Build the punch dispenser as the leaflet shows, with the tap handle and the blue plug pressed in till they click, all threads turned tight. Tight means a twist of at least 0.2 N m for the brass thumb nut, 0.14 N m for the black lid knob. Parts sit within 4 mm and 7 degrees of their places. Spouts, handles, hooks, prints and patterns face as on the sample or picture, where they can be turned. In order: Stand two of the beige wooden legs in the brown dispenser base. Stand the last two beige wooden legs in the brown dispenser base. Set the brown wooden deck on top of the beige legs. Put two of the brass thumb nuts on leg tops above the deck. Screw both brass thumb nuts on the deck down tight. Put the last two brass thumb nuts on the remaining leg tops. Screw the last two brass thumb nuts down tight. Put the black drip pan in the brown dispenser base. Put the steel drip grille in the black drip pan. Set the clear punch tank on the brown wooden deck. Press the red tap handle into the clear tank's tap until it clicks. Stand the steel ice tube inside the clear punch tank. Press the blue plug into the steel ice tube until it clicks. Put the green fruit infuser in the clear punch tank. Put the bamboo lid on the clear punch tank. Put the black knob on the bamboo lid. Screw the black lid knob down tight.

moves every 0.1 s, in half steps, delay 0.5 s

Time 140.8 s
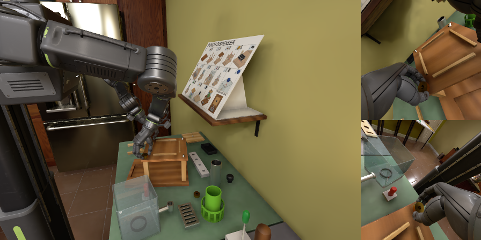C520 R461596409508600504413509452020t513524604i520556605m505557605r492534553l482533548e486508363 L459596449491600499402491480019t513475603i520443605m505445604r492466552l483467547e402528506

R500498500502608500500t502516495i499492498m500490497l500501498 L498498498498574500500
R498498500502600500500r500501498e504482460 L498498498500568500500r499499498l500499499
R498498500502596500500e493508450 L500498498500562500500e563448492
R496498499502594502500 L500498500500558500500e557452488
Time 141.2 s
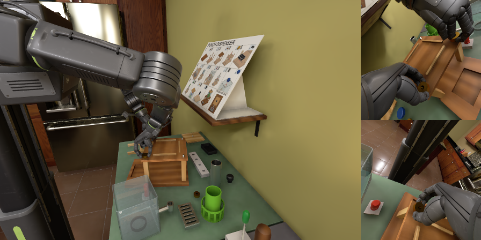C520 R461596409509600497404510524019t513524603i519556604m505557604r492534550l482533545e488511347 L459596449491600504408490539019t513476604i520444605m505445604r492467550l483467545e402519511

R496498499502590502500 L500498500500560500500e552462485
R498498500502588500500m499491497r499501500l500501499 L498498500502562500500e539482485
R500498500502588498500 L498498498502566500500
R502498500500592498500 L496498497500570500500
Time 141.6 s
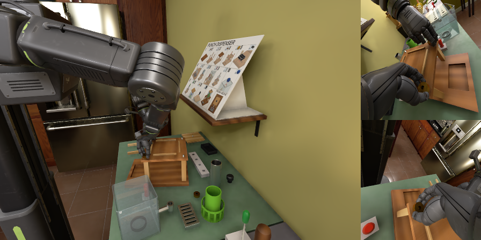C520 R462596409507599493436510576019t513524604i520555604m506556604r492534548l482534543e489507338 L459596449494600506433491574019t512476604i520444605m505445604r492466548l482467544e409509512

R502498498500600498500 L497498495498580500500
R502500498500608498500 L495498495498592500500
R502500498500618498500e440582503 L496498497498606500500
R503500496500618498500 L496498497498620502500
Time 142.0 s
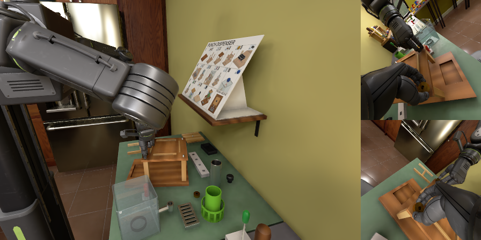C520 R461596409501600491481509598019t513524604i520555604m505556605r492535547l482535543e485516327 L460596449496600509462490592019t512476604i520444605m505445605r491466548l482466543e417502510

R501498496500588498500e465550526 L498498498500628502500
R500498498500550498500 L498498498500630502500e570510444
R498498498t501514496i500495499m500492497r500501499 L498498500500632500500e575494439
Rt501511497i500497500m500494498 L498498500500624500500
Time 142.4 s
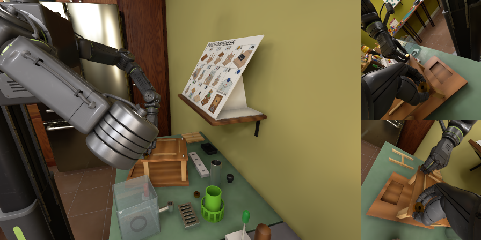C520 R461596409496600492537509592019t513524604i520555604m505556605r491535547l482535542e475531320 L460596449501600510508490599019t512476604i520444605m505445605r491466548l482466543e420505508

L498498500500590500500e551486455
Ri499496499
hold
L498498502502506500500
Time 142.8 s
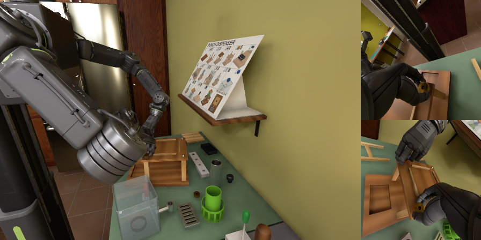C520 R462596409493600495575509566019t513524604i520555604m505556605r491535547l482535542e468540323 L460596449506600506572491569019t512476604i520444605m505445605r491466548l482466543e430508501

hold
hold
hold
Rt501506499i500498500m500496499 Lt501491498i499505499m500503499r500499500
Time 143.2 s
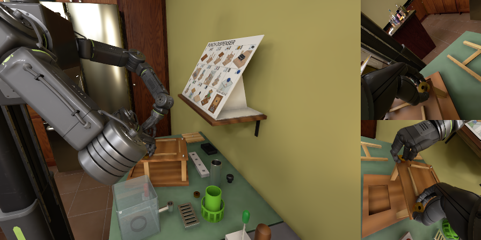C520 R462596409493600495576508565019t513524604i520555605m505556605r491536547l482535542e468540323 L460596449508600502596492528019t512476604i520444605m505445605r491466548l482466543e438506493

Rt499500500i500499500m500499500 Lt499500500i500501500m500501500r500500499
Rt500499500i500501500m500501500 L498500500t500501500i500499500m500499500r500501500
R498496498500498500500t500499500i500502500m500502500 L498498500500498500500t500501500i500498500m500498500r500501500
R500486500500486500500t500498500i500503500m500503500 L496486499500486500500t500502500i500498500m500497500
R500476502500468500500t500497500i500503500m500503500 L496474499500468500500t500502500i500497500m500497500
R499478504500434500500t500492500i500506500m500506500r500499503l500499503 L496476499500436500500t500508500i500494500m500493500r500500502l500500502
R498486502500402500500t500493500l500499502e552426483 L496486499500404500500t500507500i500494500r500499504l500501503e450496548
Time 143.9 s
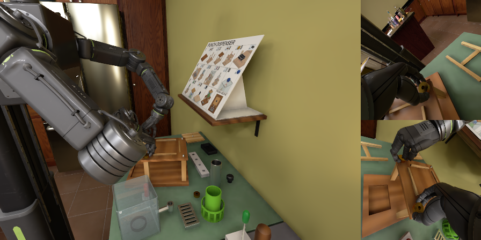C520 R462596409493600495576509565021t513523604i520556605m505557605r491536547l482535542e468540323 L460596449508600503596492526021t512477604i520444605m505445605r491466548l482466543e439506493

R496494499500380500500i500504500r500498506l501498505e562406494 L496494499500382500500m500495500r500500504e439498554
R496496499500370500500i500502500l501498503 L500496500500374500500l500501504
R496496499502368502500r500500503l501499504 L500498500500370500500r500500502e431494550
R498496498502368502500r500500503l500500503 L500498500498370498500r500500502l501500503
